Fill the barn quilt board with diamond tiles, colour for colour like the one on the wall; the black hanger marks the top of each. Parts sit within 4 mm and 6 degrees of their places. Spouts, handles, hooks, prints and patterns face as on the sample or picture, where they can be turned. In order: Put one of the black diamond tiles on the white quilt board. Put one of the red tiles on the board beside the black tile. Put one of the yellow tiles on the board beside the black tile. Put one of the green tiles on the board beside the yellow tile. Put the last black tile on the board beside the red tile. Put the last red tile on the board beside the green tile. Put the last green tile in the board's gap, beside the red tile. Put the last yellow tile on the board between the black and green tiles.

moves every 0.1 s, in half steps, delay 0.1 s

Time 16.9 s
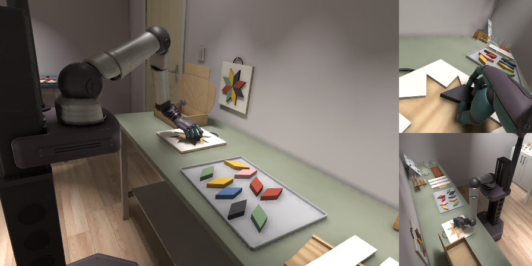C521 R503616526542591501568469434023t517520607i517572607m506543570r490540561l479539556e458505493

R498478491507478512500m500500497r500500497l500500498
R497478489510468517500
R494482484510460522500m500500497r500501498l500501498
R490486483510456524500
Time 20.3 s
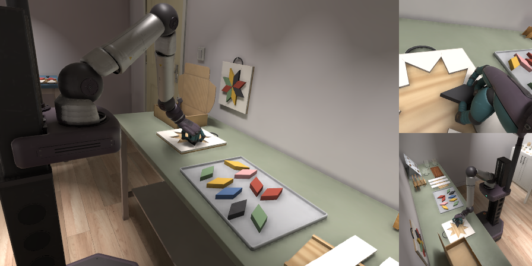C521 R499618522508596527597499476024t517520607i517572607m506545563r490542556l478542551e466489476

Rt500498500i500502500
R501496496t499496500i500504500
R501476496500498500500t498494502i499507501m500499503r500499502l500499501
R502452492496496501500t499495502m500499506r500497503l501497503
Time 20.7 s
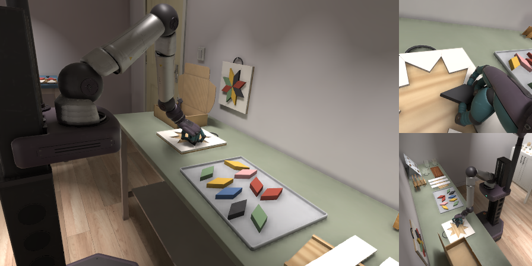C521 R499618522507596527597499476028t516517607i517575607m506545563r490542556l478542551e467489476

R513426477491492502500t500498501i499503501r500498506l500499504
R528412454484488504500m500500506r500499504l500499503
R546420426478484504500m500500506r500500503l500501504
R560440407476482503500t500501499r500500502l501499504
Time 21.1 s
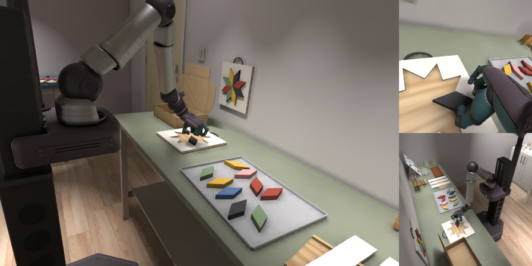C521 R502607518505597522598499481033t516514609i516579609m506544570r490540562l478540555e464481470

R569466393476482503500r500500502l501499504
R573482386476482503500m500500501r500500502
R576492382474482503500r500500502
R574496380474482503500r500500502
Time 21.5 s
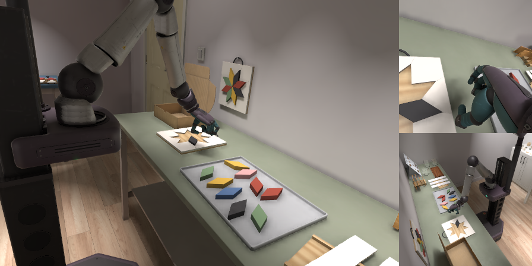C521 R511601503502599510599499489032t516515608i516579609m506544574r490540564l479539559e464474458

R574498380475482501500
R574498380475482501500
R574500382475482499500
R574500382473482499500
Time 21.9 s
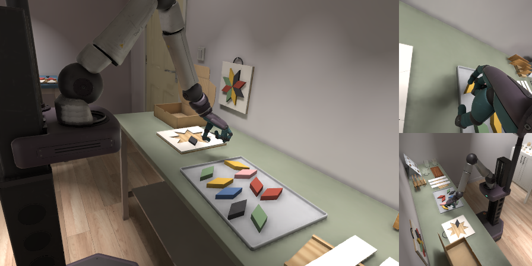C521 R525601482500600494600500501032t516515608i516579609m506544574r490540566l479539560e467472451

R574500382474482497500
R573500384474482497500
R573498384476482497500
R571500383476482497500
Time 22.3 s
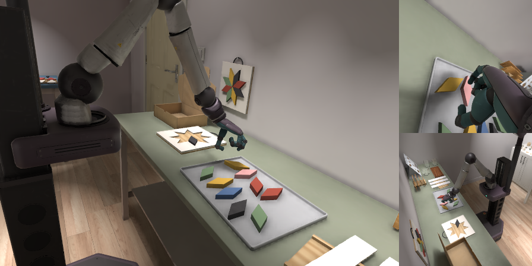C521 R537601462503598480599499512032t516515608i516579609m506544574r490540566l479539560e470473446

R572502381476482495500
R572508381474482495500
R569518385475482493500e548532449
R564528394475480493500e552540442
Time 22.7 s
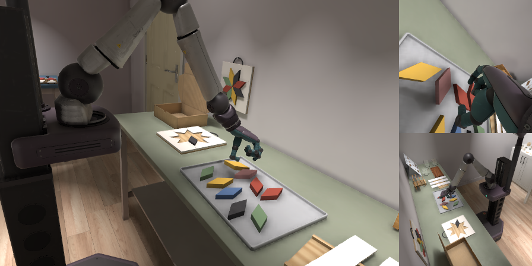C521 R549602443508594468598500522032t516515608i516579609m506544574r490540566l479539560e475475441

R550540415477482493500e554544443
R534544441481484494500e548544458
R520532468
R508518486
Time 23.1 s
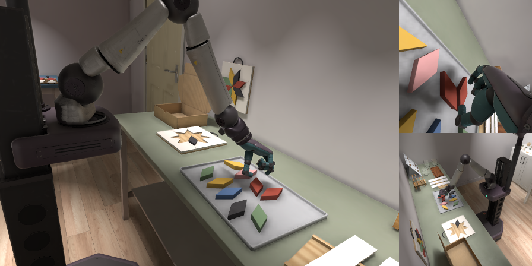C521 R558608429514589457595500531032t516515608i516579609m506544574r490540566l479539560e483482433

hold
hold
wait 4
R496498501
hold
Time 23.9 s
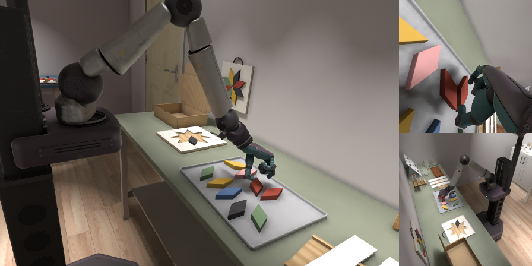C521 R558609428515589456595500532032t516515608i516579609m506544574r490540566l479539560e485484431

hold
hold
hold
R497510503498504499500
R496522507498508499500
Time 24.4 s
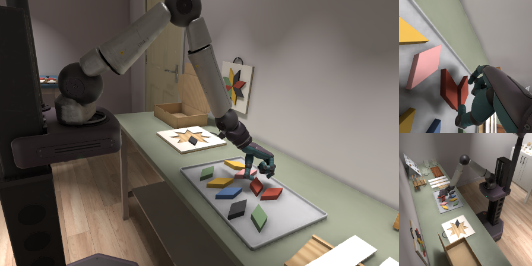C521 R558609429515589456595500532032t516515608i516579609m506544574r490540566l479539560e485484431

R495536511498510499500
R495540511501512498500
R496538507
R497530503
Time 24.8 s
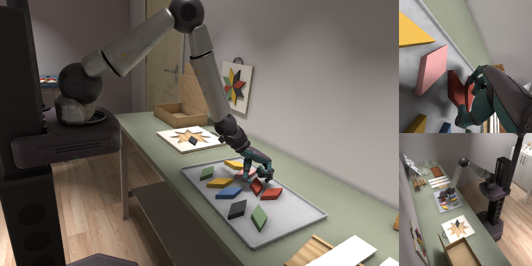C521 R558615430513588455596500527032t516515608i516579609m506544574r490540566l479539560e487487435

R498520501
hold
hold
Rt501504499i501495499
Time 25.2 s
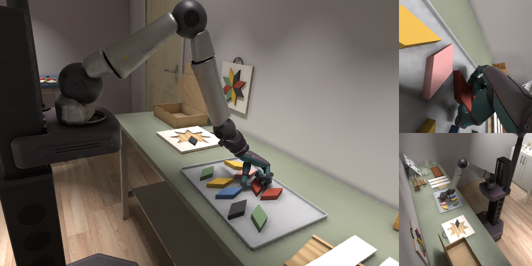C521 R557618430513588455597499526032t516515608i516579609m506544574r490540566l479539560e489491435

Rt501505499
hold
Rt501505499i501495500
Ri500495500
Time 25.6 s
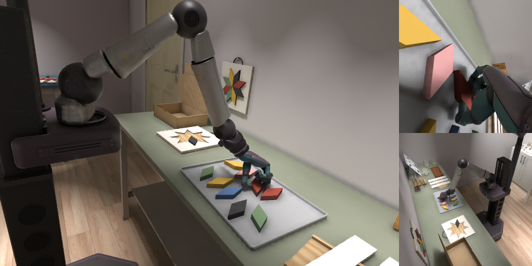C521 R557618430513588455597499526025t516519607i517575608m506544574r490540566l479539560e489491435

Rt500500499i500499499
Rt500504499i501495498m500500498r500501498l500500498
Rt500509498i502491496m500500497r500500497l501500497
R498494499t500510498i501490497m500500497r500500497
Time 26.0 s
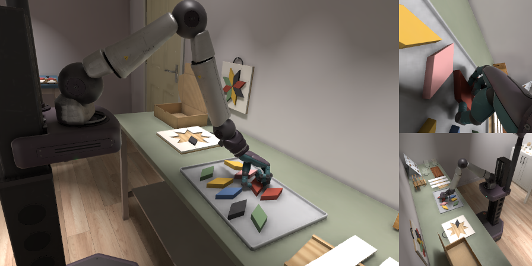C521 R557618430513588455597499526024t517520606i517573607m506544573r490540565l479539559e489491435

R498474501500498500500t500511498i501490497m500500497r500500497l501501497
R494448507500492500500t501512497i501489497m500500497r500500497
R483422528500482500500m500500497r500500497l500500498
R471410556500472500500m500500497r500500497l500500498e440428497
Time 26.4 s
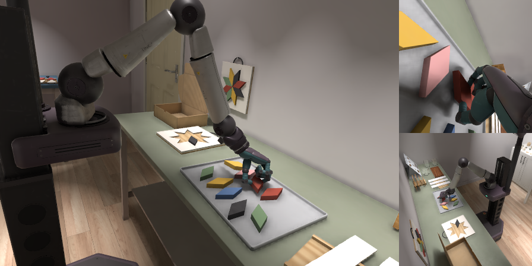C521 R557614431514588455596499528023t516520607i517572607m506544569r490540561l479540555e488488435

R453422589500464500500
R443444610500460500500m500500497r500501497l500501498
R435470625500458500500
R433486630500458500500m500500497l500501498
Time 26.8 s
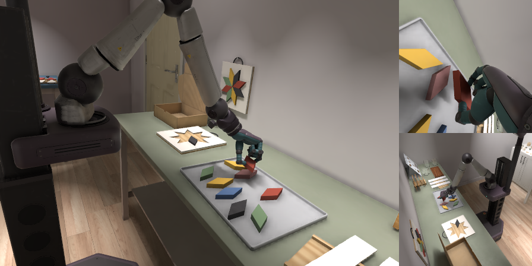C521 R551602445522588459589499546023t517520607i517572607m506544565r490541558l479540553e479478436

R432494634500458500500e483490522
R432498634500458500500m500501498r499501499l500501499
R432498632500458500500
R432498632500458500500
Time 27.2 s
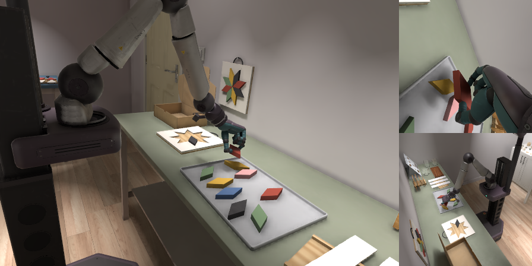C521 R540601467531588464576499565023t517520607i517572607m506545563r490541556l478541551e475475440

R432498632502458501500t501512496r500502499
R432498634502458501500e493506538
R432500632502458501500e495508538
R434500633500458500500e495512540
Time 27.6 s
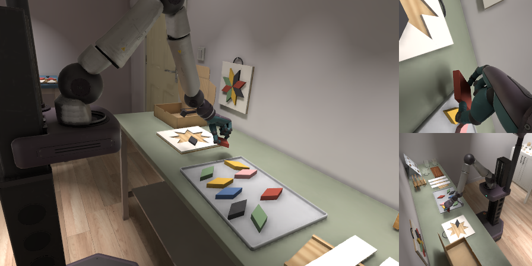C521 R531601486538588472561499579023t517520607i517572607m506545562r490543556l478542551e473475446

R435504631500458500500
R433510630500458500500
R436522627502458501500
R441536618502458501500
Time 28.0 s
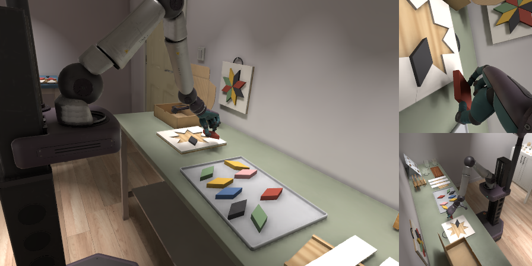C521 R521602508543588481541500591023t517520607i517572607m506545562r490543556l478542551e472477453

R453548590502460501500
R467552563500466500500
R480538532500476500500
hold
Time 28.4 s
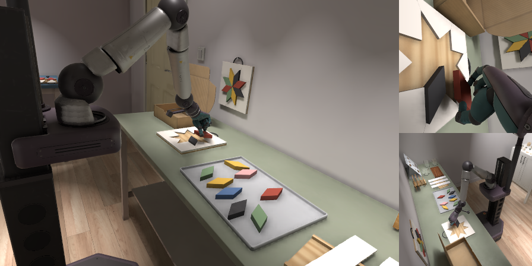C521 R513610526547588492518500598023t517520607i517572607m506545562r490543556l478542551e476485459

R498506501
hold
R501500498502500501500
hold
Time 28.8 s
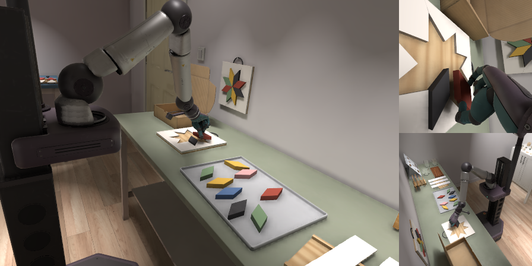C521 R512611527547588494514500599023t517520607i517572607m506545562r490543556l478542551e478488460

hold
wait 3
R499498496
hold
R501498496
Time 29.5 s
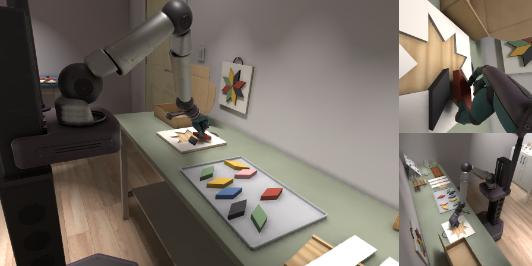C521 R512612527547588494514499599023t517520607i517572607m506545562r490543556l478542551e479488459

hold
hold
R496508501499502502500
R493514502498502506500
R488518507
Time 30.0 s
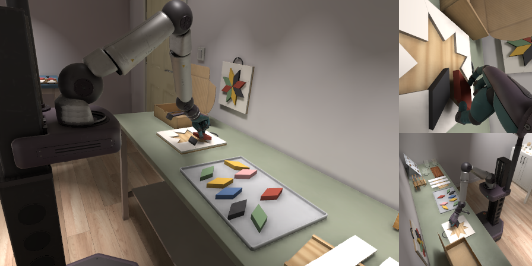C521 R512612527547588494514499599023t517520607i517572607m506545562r490543556l478542551e479488459

R485516508e507516510
R486516506e510518507
R491516504e511518505
R501514498e512516501
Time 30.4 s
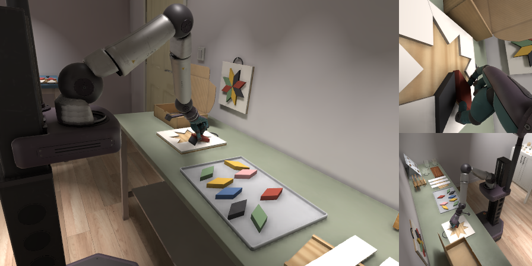C521 R510615529544589493515500599023t517520607i517572607m506545562r490543556l478542551e479490461

R506512493e511514497
R507506492e509508496
Re505506497
hold
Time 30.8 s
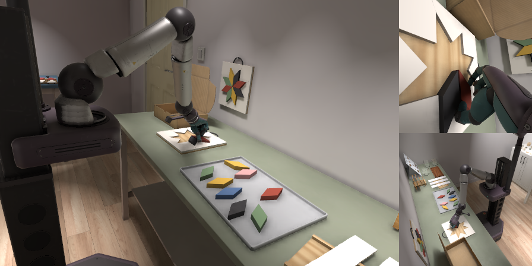C521 R510617528544589493515501599023t517520607i517572607m506545562r490543556l478542551e481492461

hold
R501498498
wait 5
R502500499t500506498i501494498
Rt500500499i500499500
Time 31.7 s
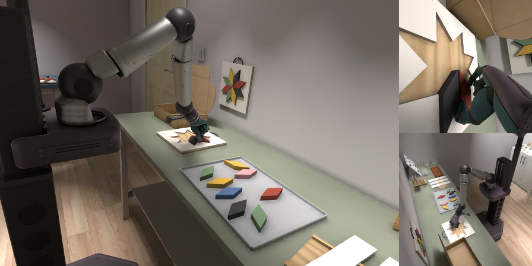C521 R511617528544589493515500599023t517520607i517572607m506545562r490543556l478542551e481493461

R501500498t500498500i500502500
R499494498t499496500i500504500
R499474496t498494502i499506501m500499503r500499502l500499501
R501448490i499505501m500499506r500496503l501497503
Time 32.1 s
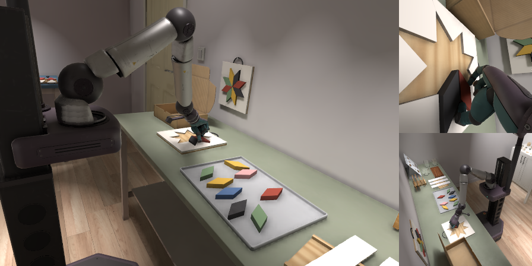C521 R511617528544589493515500599028t516517607i517575608m506545562r490543556l478542551e481493461

R506424464502498501500t499498501r500499505l501498505
R509412432500496500500m500500506r500499504
R518426397501494498500t501501500m500500506r500500506l500500502
R520448373l500500502
